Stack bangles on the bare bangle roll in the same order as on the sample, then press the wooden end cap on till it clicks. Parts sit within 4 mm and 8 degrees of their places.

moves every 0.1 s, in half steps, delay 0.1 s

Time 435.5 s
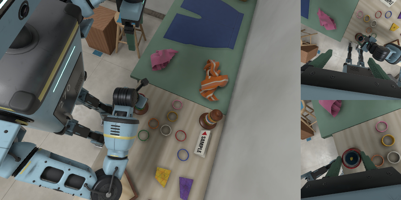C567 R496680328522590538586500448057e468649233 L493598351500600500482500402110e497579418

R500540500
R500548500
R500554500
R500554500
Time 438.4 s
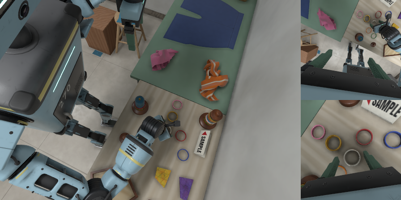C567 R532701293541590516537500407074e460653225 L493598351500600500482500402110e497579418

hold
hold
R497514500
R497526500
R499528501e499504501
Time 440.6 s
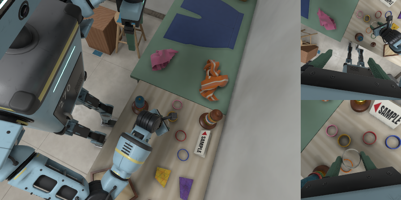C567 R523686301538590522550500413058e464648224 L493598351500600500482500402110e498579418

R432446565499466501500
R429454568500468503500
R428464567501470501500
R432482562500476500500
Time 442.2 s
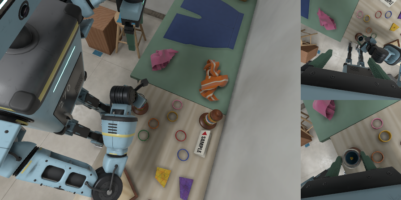C567 R496679327527590534578500438058e468649235 L493598351500600500482500402110e498579418

R500544500
R500556500
R500558500e484518496
R499550501500500500517
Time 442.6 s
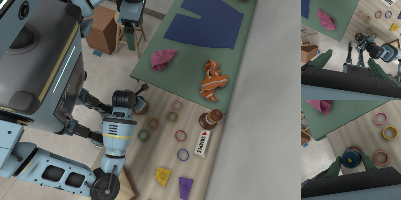C567 R496691327527590534578500438058e465654234 L493598351500600500482500402110e497579418

R500530500
hold
R500500500
hold
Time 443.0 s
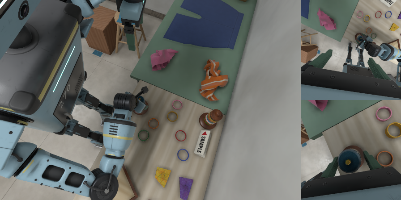C567 R496695327527590534578500438075e464655234 L493598351500600500482500402110e497579418

hold
R483494477
R467488451
R473486426501498499500
R493488415503498497500
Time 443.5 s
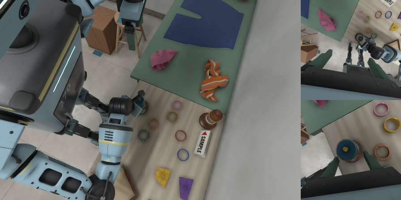C567 R492692318527590535578500438075e459654224 L493598351500600500482500402110e497579418

R532494421504496496500
R565500432507496495500
R582502437507496495500
R585500437507494495500e490466464
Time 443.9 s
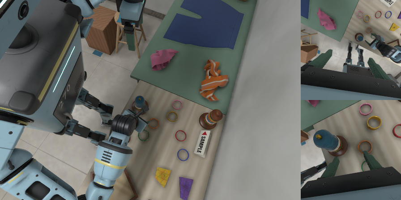C567 R503692302529587539580500440075e453648211 L493599351500600500482500402110e497579418

R583500435507494495500e493468469
R582502437508496494500e495478479
R582502437508496494500
R584502438505496494500
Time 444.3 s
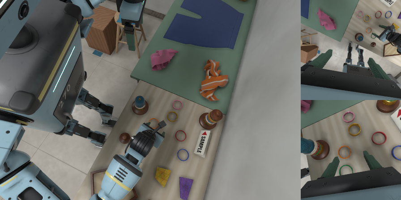C567 R521692288531584546583501444075e452643206 L493599351500600500482500402110e498579418

R585500437505496494500
R582502437507494495500
R582506437507496495500
R579510440505496494500
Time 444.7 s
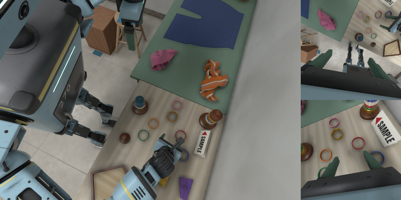C567 R539692274532580551584501446075e455641208 L493598351500600500482500402110e497579418

R570522447504496496500
R557534455503498497500
R540536469
R522528482500500497500
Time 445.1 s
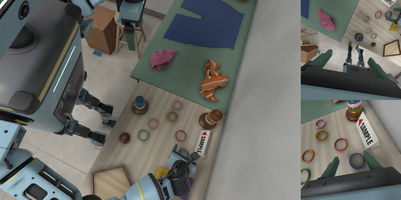C567 R552698264532578554586501448075e460643215 L494599351500600500482500402110e497579418

R510516492
R506510497
hold
hold
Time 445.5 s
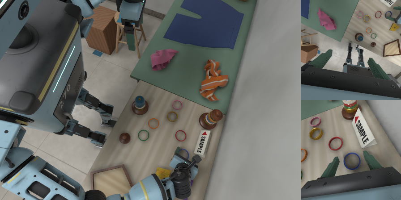C567 R553701263533578554586500448075e461644217 L493598351500600500482500402110e497579418

hold
R496514499
R494526497501500501500
R496530499
R499524499
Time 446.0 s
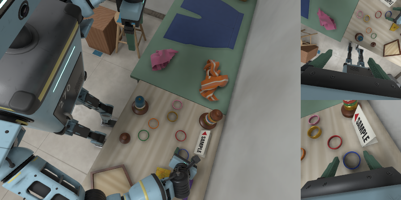C567 R552704263532578554586500448075e461646218 L493599351500600500482500402110e497579418

R499514501
R500504500
hold
R500500500500500500475
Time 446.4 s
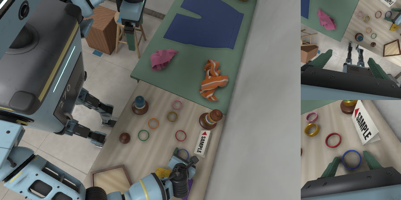C567 R552707263532577554586501448075e461647218 L493598351500600500482500402110e497579418

R500500500
hold
hold
hold
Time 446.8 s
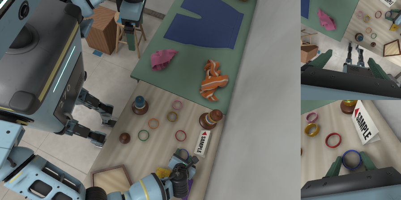C567 R552707263532577554586501448057e461647218 L493598351500600500482500402110e497579418

hold
R500472500500500500490
R497444503
R486424515499498499500
R472426531499496501500
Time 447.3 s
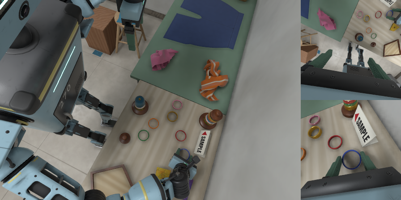C567 R552699263533577554586500448057e460643214 L493598351500600500482500402110e497579418

R465438538500496500500
R466458537501496501500
R480480522501496501500
hold
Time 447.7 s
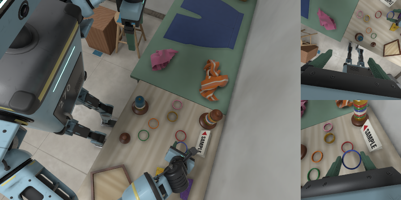C567 R545687271531578555587500451057e458640209 L493598351500600500482500402110e497579418

hold
hold
R481494523
R461486546500498500500
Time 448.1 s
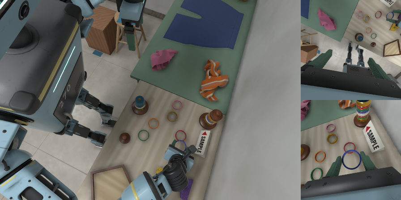C567 R544687271531578555587500451057e457640209 L493598351500600500482500402110e498579418

R445482560500496500500
R438478571500496500500
R434478575500496500500
R434478575500496500500
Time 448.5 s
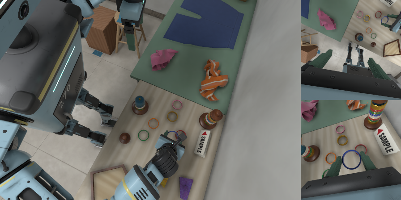C567 R532683286530578555588500453057e455640207 L493598351500600500482500402110e497579418

R433478577501494501500
R433478577501494501500
R434480575e515502516
R433478577500496500500
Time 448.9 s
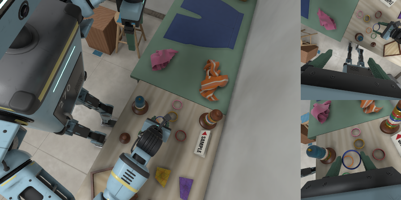C567 R518678302528578557590500456057e457641210 L493598351500600500482500402110e497579418

R434478575500494500500
R434480575
R439488569500496500500
R445494560
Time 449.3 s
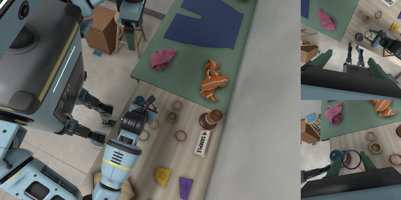C567 R502674321526578557591500459057e462643217 L493598351500600500482500402110e497579418

R459498544501498501500
R479502526
R488504513
R495502506
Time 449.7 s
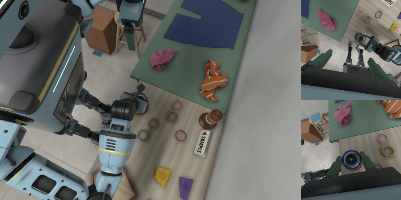C567 R496674327525578558592500460057e464646222 L493598351500600500482500402110e497579418

R497500503
hold
hold
hold
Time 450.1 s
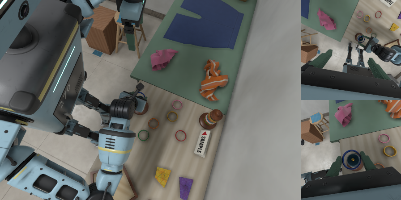C567 R496674328525578558592500460057e464646223 L493598351500600500482500402110e497579418

R504514498
R507528495
R506530497
R501528499e496506499
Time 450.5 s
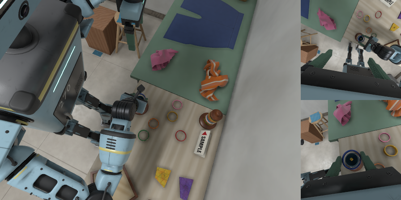C567 R497679327525578558592500460057e462648222 L493598351500600500482500402110e497579418

R500534500e493508499
R500544500
R501548499
R501548499499500499518
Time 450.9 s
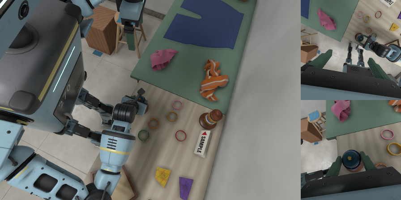C567 R496687328525577558592501460057e460651222 L493598351500600500482500402110e497579418

R501528499499500499500
R500510500
hold
hold
R500498500
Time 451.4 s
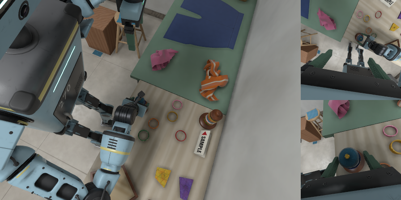C567 R497691327525578558592500460075e459653223 L493598351500600500482500402110e497579418

hold
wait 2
R487494472
R476490440501500501500
R479490413
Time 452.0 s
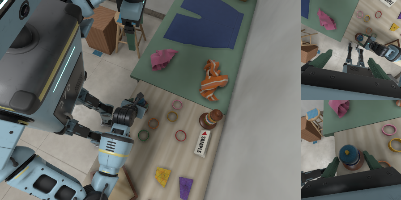C567 R494690321525578558592500460075e455652216 L494599351500600500482500402110e497579418

R490496401e448460417
R510508398
R530520405
R536536413499500501500
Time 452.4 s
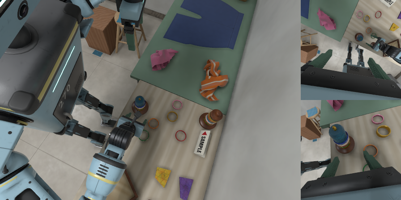C567 R497692297525577558592500460075e444643201 L493599351500600500482500402110e497579418

R532544426
R520540451
R513532471
R506520487
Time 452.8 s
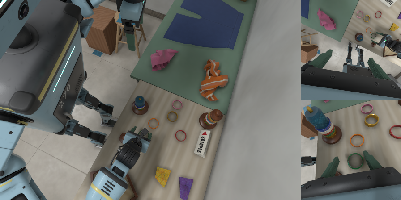C567 R501700288524578558592501460075e440642197 L493598351500600500482500402110e497579418

R503510494
hold
R500502500
hold
hold
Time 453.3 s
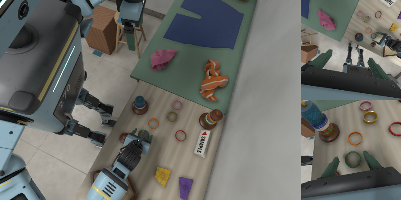C567 R501701287524578558592501460075e439642197 L493598351500600500482500402110e497579418

R503514500
R506528500499500499500
R503532500
R500526500
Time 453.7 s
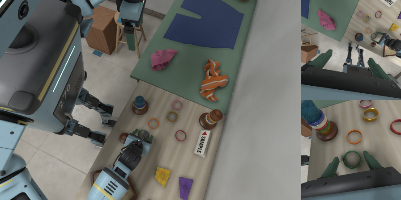C567 R502706287525578557592500460075e440644198 L493598351500600500482500402110e497579418

R500514500
hold
R500500500
R500500500501500499475
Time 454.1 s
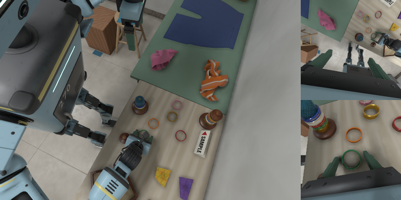C567 R502708287525578557592500460073e439645199 L493598351500600500482500402110e497579418

hold
R500500500500500500500
hold
hold
hold
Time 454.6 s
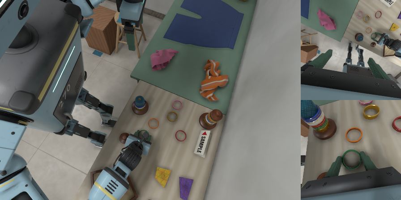C567 R502708287525578558592500460058e439645199 L493598351500600500482500402110e497579418

R500472500500500500490
R500444503501500501500e508472488
R498424514
R496418531
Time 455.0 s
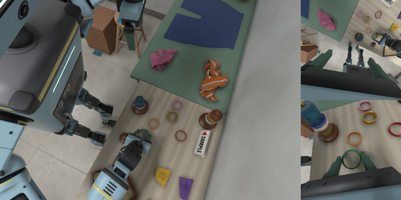C567 R501697288525577558592500460057e441641197 L493598351500600500482500402110e497579418

R494422554
R492430568
R491436575
R491440578
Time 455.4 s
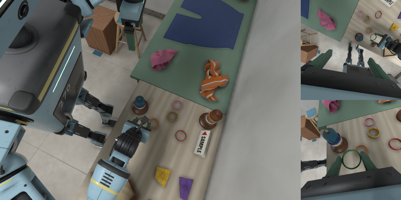C567 R500681302525578558592500460057e450640202 L493598351500600500482500402110e497579418

R490452583e563498555
R490466585
R489484580
R493496567
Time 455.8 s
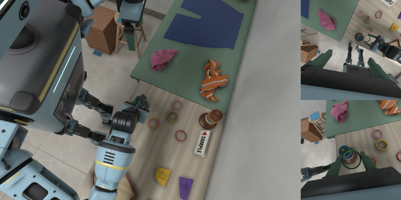C567 R498674322525578558592501460057e462641215 L493598351500600500482500402110e498579418

R495502544
R495502526500500500500
R498502511
R499502504
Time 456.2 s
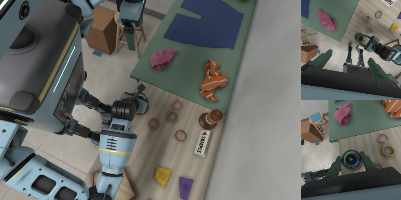C567 R497674327525578558592500460057e465643221 L493598351500600500482500402110e498579418

R499500501
hold
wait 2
R499514501
R496526502
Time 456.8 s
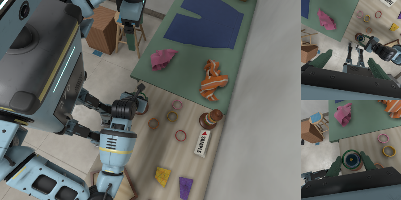C567 R497674327525578558592500460057e465644221 L493598351500600500482500402110e498579418

R496528502
R499524501
R500530500
R500536500
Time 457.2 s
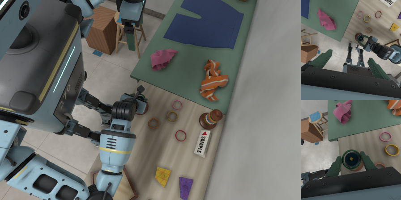C567 R496680328525578558592500460057e463647222 L493598351500600500482500402110e498579418

R500540500e492512500
R500538500500500500517
R500524500
R500508500
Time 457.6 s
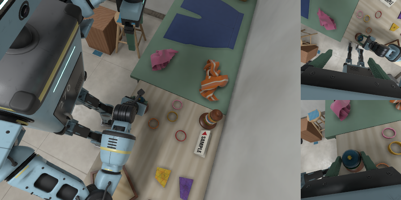C567 R496689328525578558592501460073e461650222 L493598351500600500482500402110e498579418

hold
hold
hold
R489494471
R479490440
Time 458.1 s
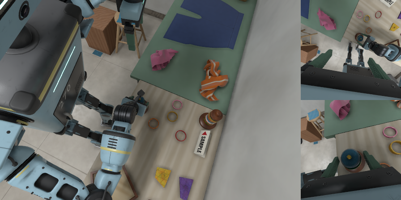C567 R495688326525578558592500460074e460649220 L494599351500600500482500402110e498579418

R495490420
R523494415500500500500
R562502432
R593510449e509468487
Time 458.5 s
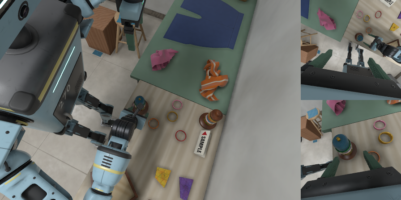C567 R500687308525578558592500460074e453643207 L493598351500600500482500402110e498579418

R603512459e521474503
R603512459e523482513
R600512459
R601512457499502499500
